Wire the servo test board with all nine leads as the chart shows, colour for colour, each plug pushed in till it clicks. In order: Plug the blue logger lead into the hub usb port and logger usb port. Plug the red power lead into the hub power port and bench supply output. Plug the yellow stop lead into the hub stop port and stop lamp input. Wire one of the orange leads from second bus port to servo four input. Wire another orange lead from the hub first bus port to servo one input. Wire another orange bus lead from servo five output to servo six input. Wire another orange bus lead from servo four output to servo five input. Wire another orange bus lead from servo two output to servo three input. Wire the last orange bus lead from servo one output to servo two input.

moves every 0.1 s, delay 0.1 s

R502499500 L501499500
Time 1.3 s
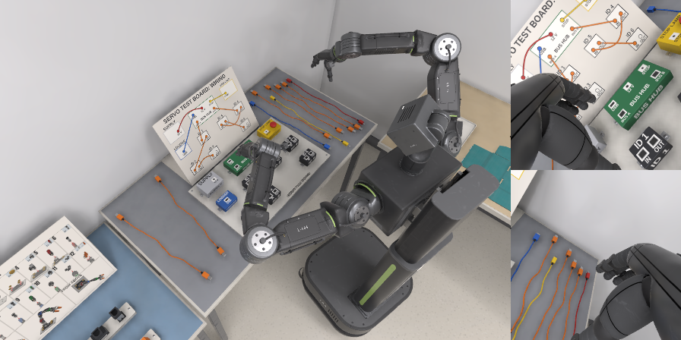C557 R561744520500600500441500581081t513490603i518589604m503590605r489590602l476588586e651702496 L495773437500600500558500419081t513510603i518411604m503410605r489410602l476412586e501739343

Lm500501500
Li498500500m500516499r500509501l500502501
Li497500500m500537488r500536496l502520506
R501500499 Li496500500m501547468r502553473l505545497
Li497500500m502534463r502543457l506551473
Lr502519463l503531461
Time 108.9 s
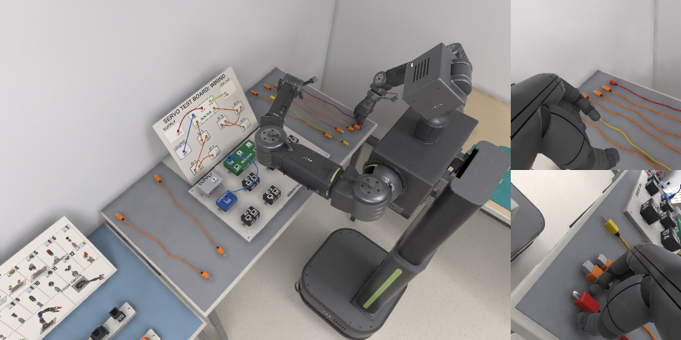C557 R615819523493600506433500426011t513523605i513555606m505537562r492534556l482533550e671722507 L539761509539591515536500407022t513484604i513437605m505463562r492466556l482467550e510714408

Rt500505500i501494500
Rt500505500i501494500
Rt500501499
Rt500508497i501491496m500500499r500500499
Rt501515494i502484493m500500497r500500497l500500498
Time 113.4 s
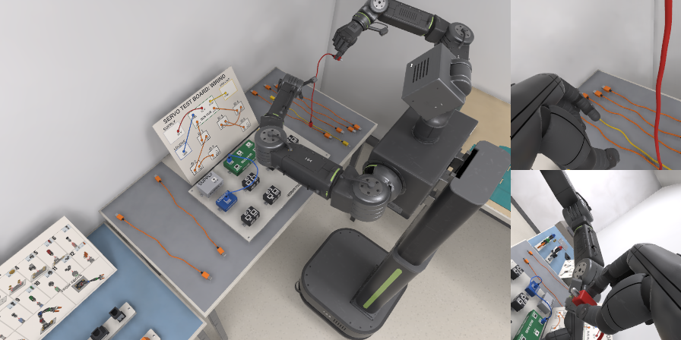C557 R569710505453585476447452430002t516529604i516548606m505538553r492535547l482535543e667704511 L539761509539591515536500407022t513484604i513437605m505463562r492466556l482467550e510714408

R504430496494499508500
R504431496494499508500
R503434496495499508500
R503443496495499507500
R502456496e488489502
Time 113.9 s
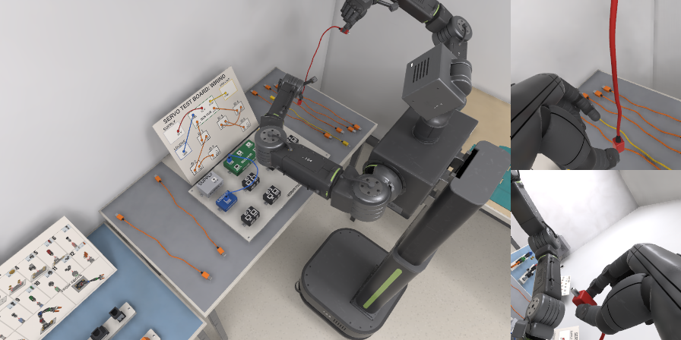C557 R570683504445578469454441433002t516529604i516548606m505538553r492535547l482535543e662698512 L539761509539591515536500407022t513484604i513437605m505463562r492466556l482467550e510714408

R502472497498499503500i501480490r499501500e492491501
R501485498499500502500
hold
Ri503483492
hold
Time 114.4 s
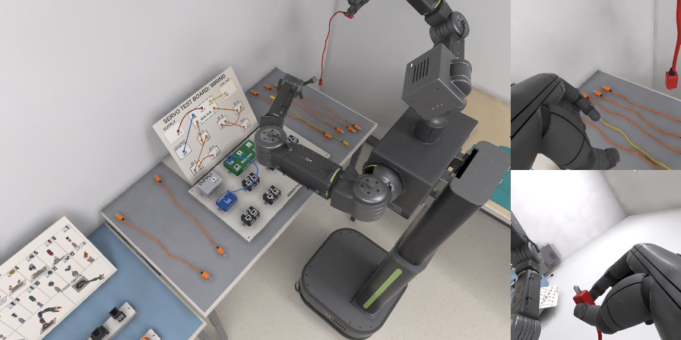C557 R570671504442574466458437435002t518528604i513547605m505538552r491536547l482535543e660695513 L539761509539591515536500407022t513484604i513437605m505463562r492466556l482467550e510714408

Rt498519493
hold
hold
Rt497518493i503482492
hold
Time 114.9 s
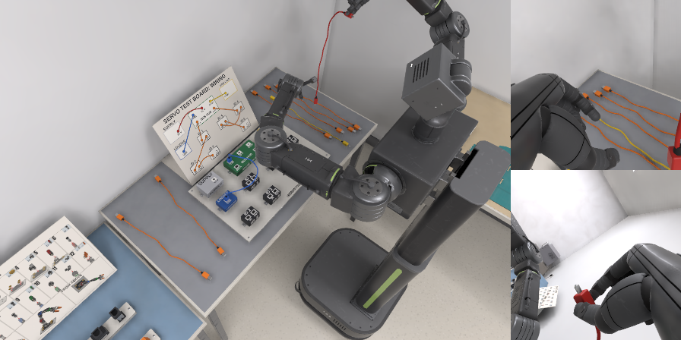C557 R570671504441574466458437435002t518529604i513548605m505538552r491536547l482535543e660695513 L539761509539591515536500407022t513484604i513437605m505463562r492466556l482467550e510714408

hold
Ri500480491
hold
Rt505517494
hold
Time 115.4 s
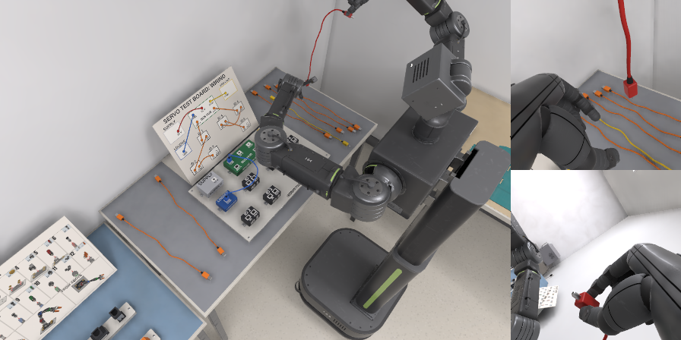C557 R570671504441574466458437435002t512529604i513549605m505538552r491536547l482535543e660695513 L539761509539591515536500407022t513484604i513437605m505463562r492466556l482467550e510714408

Ri504481491
hold
Rt500519493i504482492
hold
hold
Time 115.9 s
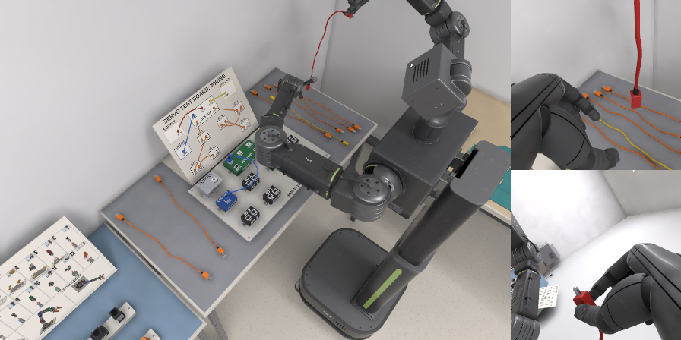C557 R570671504441574466458437435002t517528605i513547605m505538552r491536547l482535543e660695513 L539761509539591515536500407022t513484604i513437605m505463562r492466556l482467550e510714408

hold
Rt498519492
hold
hold
hold
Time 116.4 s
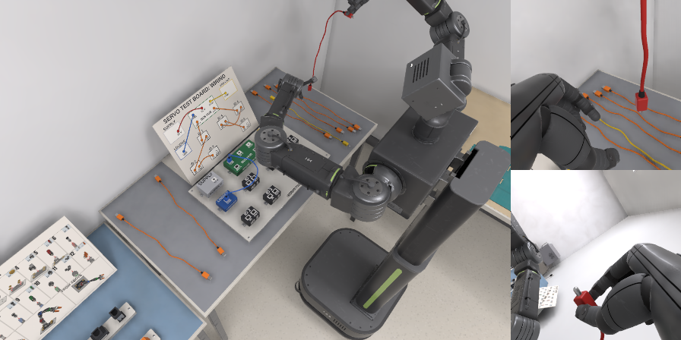C557 R570671504441574466458437435002t515528604i513548605m505538552r491536547l482535543e660695513 L539761509539591515536500407022t513484604i513437605m505463562r492466556l482467550e510714408

hold
hold
hold
hold
Rt499518494
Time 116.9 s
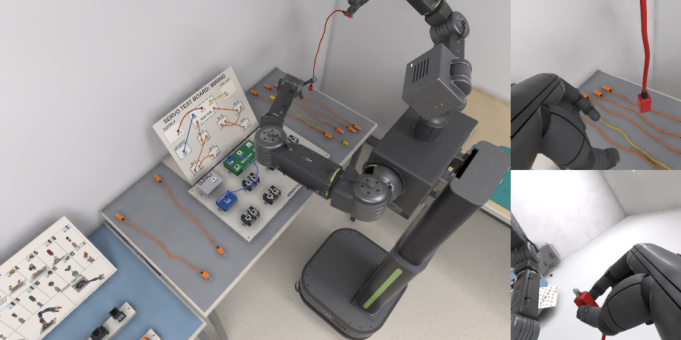C557 R570671504441574466458437435002t515528604i513548605m505538552r491536547l482535543e660695513 L539761509539591515536500407022t513484604i513437605m505463562r492466556l482467550e510714408

hold
hold
Rt501519493
hold
hold
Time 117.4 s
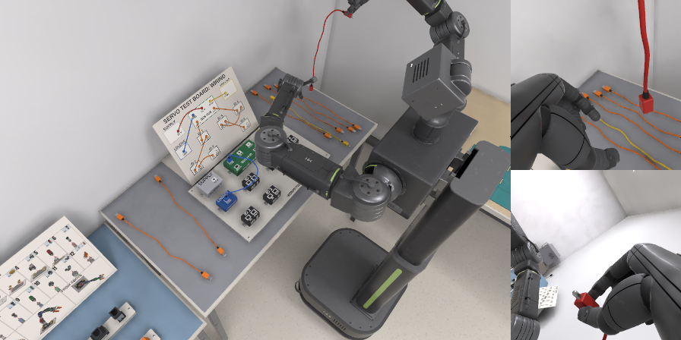C557 R570671504441574466458437435002t513528604i513548605m505538552r491536547l482535543e660695513 L539761509539591515536500407022t513484604i513437605m505463562r492466556l482467550e510714408

L502500502499503500500
L505501507498506501500t501491499i501508499m500500499r500500499l500500499
L509502515497511501500t500498500i500501500m500500501r499500500l500499500
L513502521497515502500t500491499i501509499m500500499r500500499
L518502522497515502500t499503501i499498501m500500501r500500501l500500501
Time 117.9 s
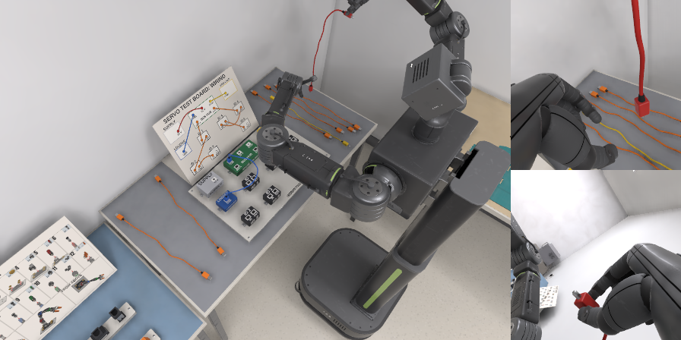C557 R570671504442574466458437435002t513528604i513548605m505538552r491536547l482535543e660695513 L540762511540591511531499405015t513480604i513441605m505464562r492466555l482467550e512715411

L521501519497513502500
L523500513498509501500
L523500507t500502500
L519499503e511498508
L514499501e507496505
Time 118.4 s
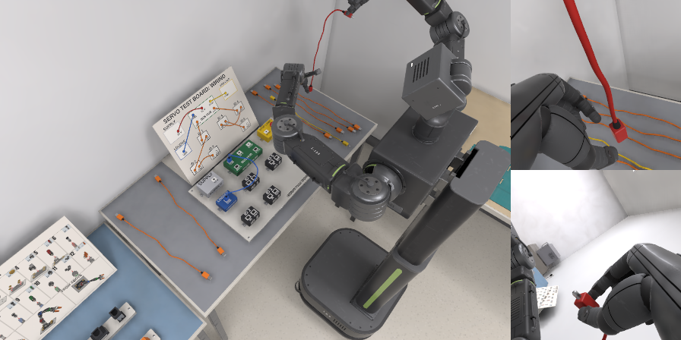C557 R570671504441574466458437435002t513528604i513548605m505538552r491536547l482535543e660695513 L548762519539592501514495401019t512482605i512439606m505464563r492466556l482467550e523717420

L508499500
L505499499
hold
hold
hold
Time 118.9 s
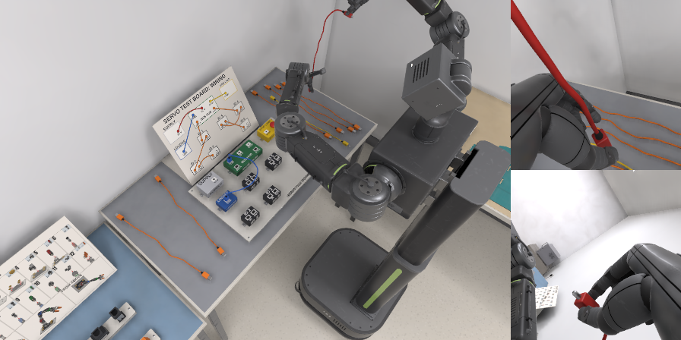C557 R570671504441574466458437435002t513528604i513548605m505538552r491536547l482535543e660695513 L552763519539592501514495401019t512483605i512439606m505464563r492466556l482467550e525715422

hold
hold
hold
L499498496
L499497494
L498497493
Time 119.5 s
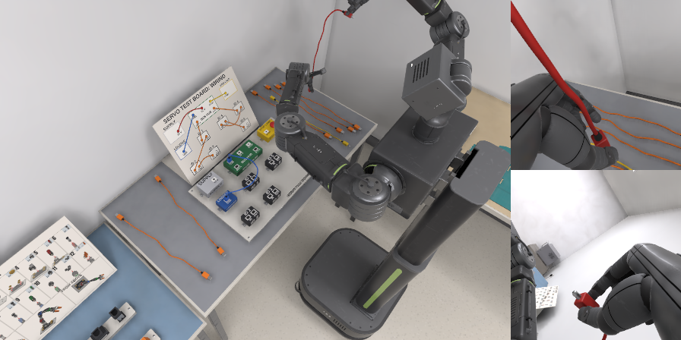C557 R570671504441574466458437435002t513528604i513548605m505538552r491536547l482535543e660695513 L552762519539592501514495401019t512483605i512439606m505464563r492466556l482467550e524715421

L498497493
hold
L500498496
hold
hold
hold
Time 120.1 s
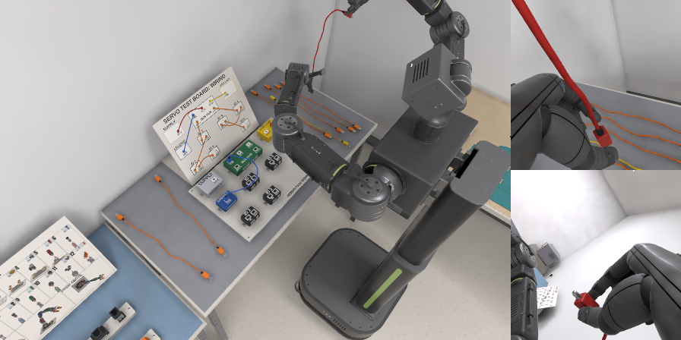C557 R570671504441574466458437435002t513528604i513548605m505538552r491536547l482535543e660695513 L552762518539592501514495401019t512483605i512439606m505464563r492466556l482467550e522715420

hold
hold
hold
Rt502520492
hold
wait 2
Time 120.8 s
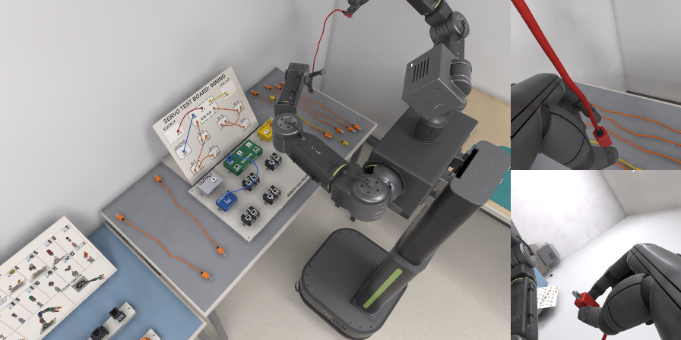C557 R570671504441574466458437435002t513528604i513548605m505538552r491536547l482535543e660695513 L552762518539592501514495401019t512483605i512439606m505464563r492466556l482467550e522715420

hold
hold
Rt502519493i503482492 L500500498501500501500
L499502498
hold
hold
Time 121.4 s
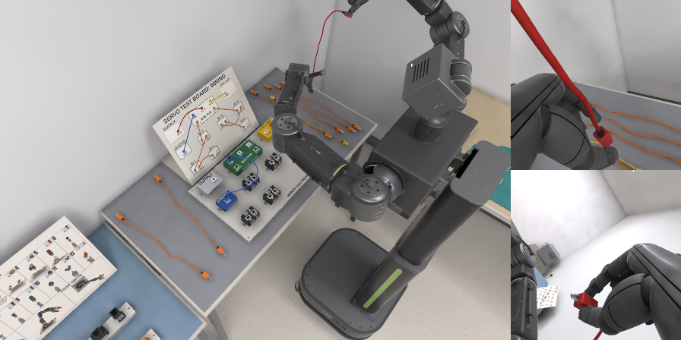C557 R570671504441574466458437435001t512529604i518548606m505538552r491536547l482535543e660695513 L551762518538592502514496401019t512483605i512439606m505464563r492466556l482467550e522715420

Rt505518493
hold
Rt508518493i499481491
hold
hold
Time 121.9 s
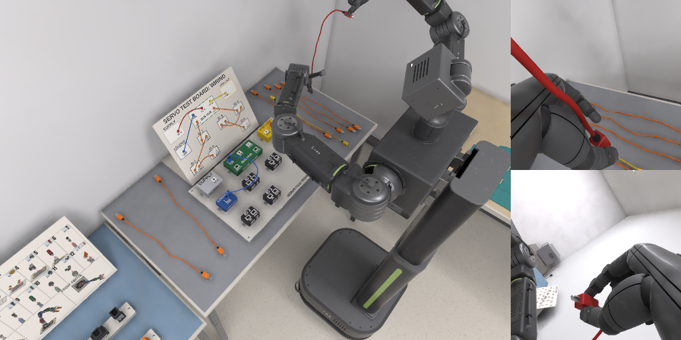C557 R570671504441574466458437435002t512529604i515548605m505538552r491536547l482535543e660695513 L551762518538592502514496401019t512483605i512439606m505464563r492466556l482467550e522715420

Ri503483493
hold
Rt499519493
hold
Rt497518493i503482492
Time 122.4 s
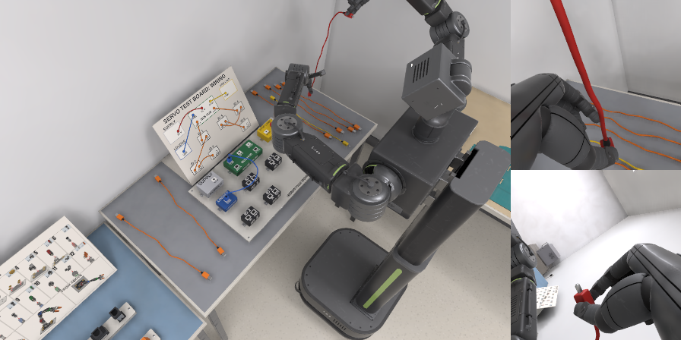C557 R570671504441574466458437435001t518529604i513548605m505538552r491536547l482535543e660695513 L551762518538592502514496401019t512483605i512439606m505464563r492466556l482467550e522715420

hold
Ri501481491
Ri498480490
Rt506517493i497480490 L499498498
Rt509517493i500481491 L497497498
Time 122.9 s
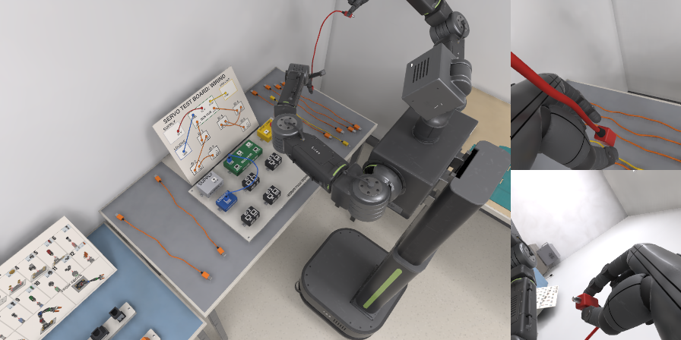C557 R570671504441574466458437435001t510529604i515548605m505538552r491536547l482535543e660695513 L551762518538592502514496401019t512483605i512439606m505464563r492466556l482467550e522715420

Ri503483493 L492495497
L485492497
Rt499519493 L477492496501500498500
L469492496503500497500
Rt497518493i502481491 L469496497504500497500
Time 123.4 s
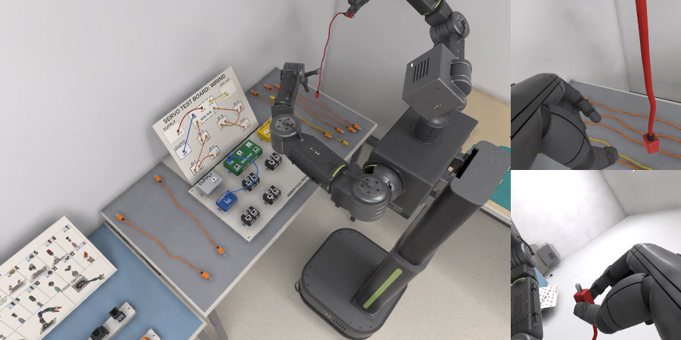C557 R570671504441574466458437435002t518529604i514549606m505538552r491536547l482535543e660695513 L546760517539592502514496401019t512483605i512439606m505464563r492466556l482467550e521715419

L473497498504500497500
L482499498
hold
hold
Rt504517494i499480491
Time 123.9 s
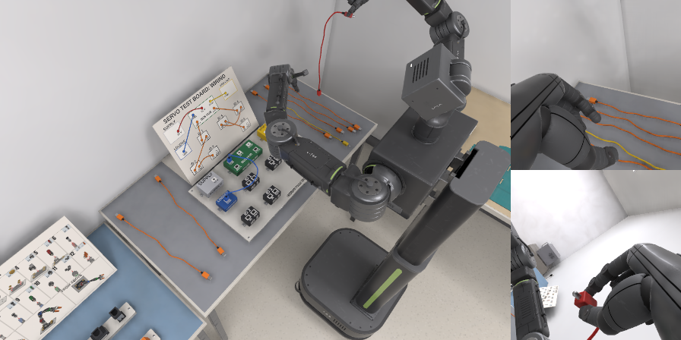C557 R570671504441574466458437435001t512529604i518548606m505538552r491536547l482535543e660695513 L537760517542591505514499401019t512483605i512439606m505464563r492466556l482467550e519717417

Rt505517494
Rt506518493
hold
Ri502482492
hold
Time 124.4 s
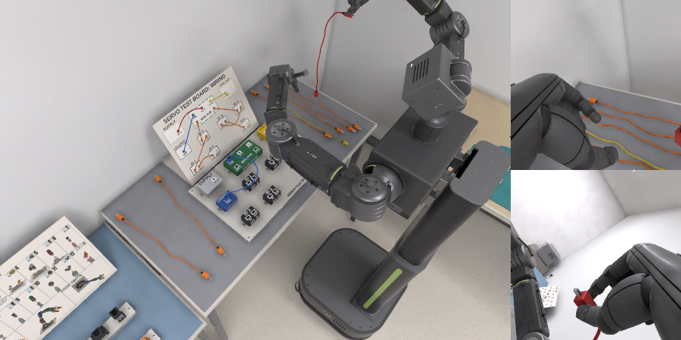C557 R570671504441574466458437435002t516528604i515548605m505538552r491536547l482535543e660695513 L537760517542591505514500401019t512483605i512439606m505464563r492466556l482467550e519717416

hold
hold
Rt499519493
hold
hold
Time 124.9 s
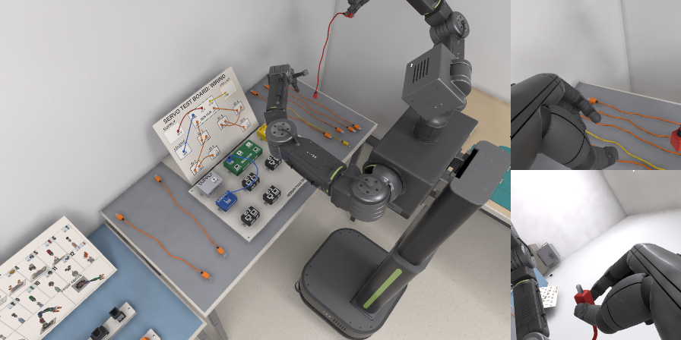C557 R570671504441574466458437435002t518529604i513548605m505538552r491536547l482535543e660695513 L537760517542591505514500401019t512483605i512439606m505464563r492466556l482467550e519717416

hold
Rt498518493
hold
hold
hold
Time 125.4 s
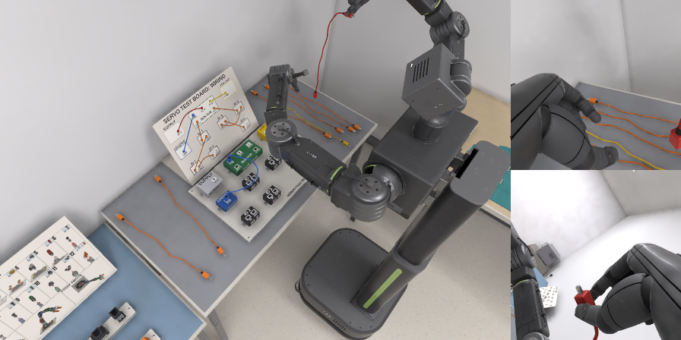C557 R570671504441574466458437435002t517529604i513548605m505538552r491536547l482535543e660695513 L537760517542591505514500401019t512483605i512439606m505464563r492466556l482467550e519717416

hold
Rt497518493
hold
hold
hold
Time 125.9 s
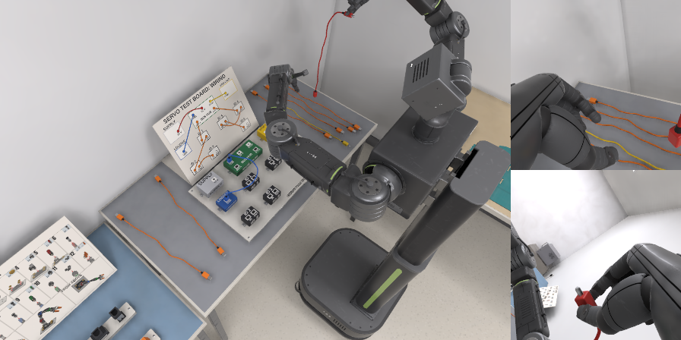C557 R570671504441574466458437435002t514529604i513548605m505538552r491536547l482535543e660695513 L537760517542591505514500401019t512483605i512439606m505464563r492466556l482467550e519717416

hold
hold
hold
hold
hold
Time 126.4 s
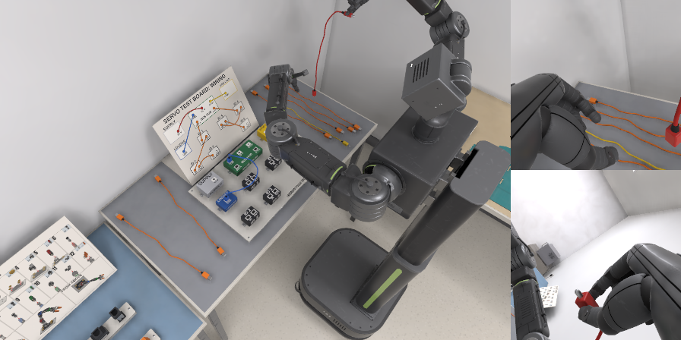C557 R570671504441574466458437435002t513529604i513548605m505538552r491536547l482535543e660695513 L537760517542591505514500401019t512483605i512439606m505464563r492466556l482467550e519717416

hold
hold
hold
hold
hold
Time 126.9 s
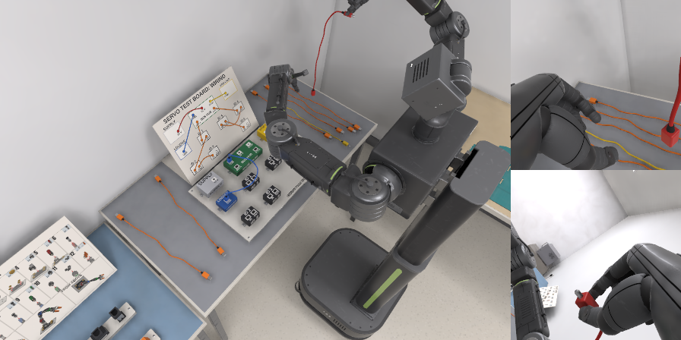C557 R570671504441574466458437435002t512529604i513548605m505538552r491536547l482535543e660695513 L537760517542591505514500401019t512483605i512439606m505464563r492466556l482467550e519717416

hold
Rt503518493
hold
hold
hold
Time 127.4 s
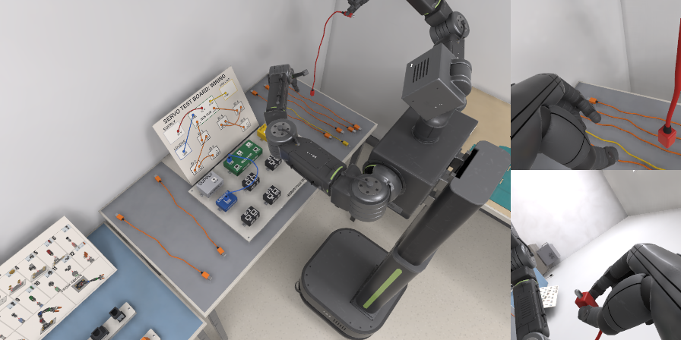C557 R570671504441574466458437435002t513528604i513548605m505538552r491536547l482535543e660695513 L537760517542591505514500401019t512483605i512439606m505464563r492466556l482467550e519717416

hold
hold
hold
hold
hold
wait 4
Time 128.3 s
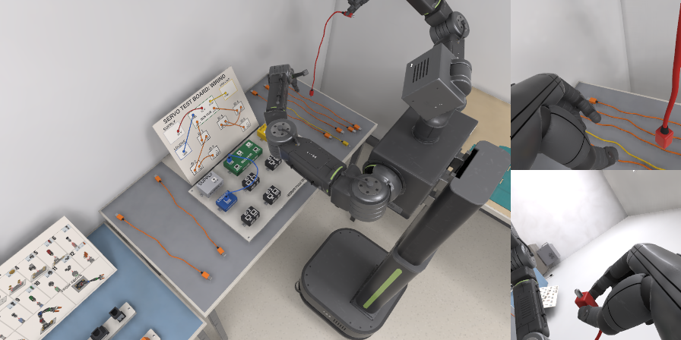C557 R570671504441574466458437435002t513528604i514548605m505538552r491536547l482535543e660695513 L537760517542591505514500401019t512483605i512439606m505464563r492466556l482467550e519717416

L503500496500497500500
L507502493500494500500
L514505487499488501500
L520507483499484501500e487486490
L525507484499484501500
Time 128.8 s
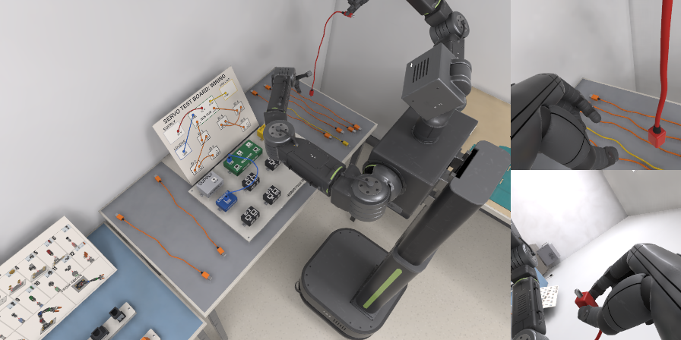C557 R570671504441574466458437435002t513528604i514548605m505538552r491536547l482535543e660695513 L540761515541591508522499402019t512483605i512439606m505464563r492466556l482467550e517716415

L527506488499486501500
L526504494499490500500
L524502500
L519500503
L514500503
